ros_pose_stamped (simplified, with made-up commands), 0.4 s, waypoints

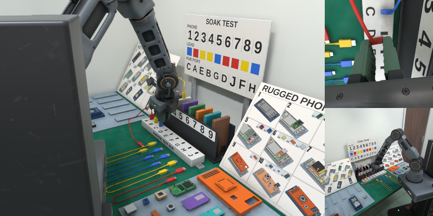R 396 -309 902, 38 0 -92, 51 -83 21, 15. Base. Camera -461 -154 1307, 90 -16 -39, -18 -98 0
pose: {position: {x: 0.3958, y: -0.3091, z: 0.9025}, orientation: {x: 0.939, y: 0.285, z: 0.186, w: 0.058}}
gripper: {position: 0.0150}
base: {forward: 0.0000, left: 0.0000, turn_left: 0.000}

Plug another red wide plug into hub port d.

pose: {position: {x: 0.3952, y: -0.3251, z: 0.8766}, orientation: {x: 0.944, y: 0.200, z: 0.261, w: 0.016}}
gripper: {position: 0.0009}
base: {forward: 0.0001, left: 0.0000, turn_left: 0.000}
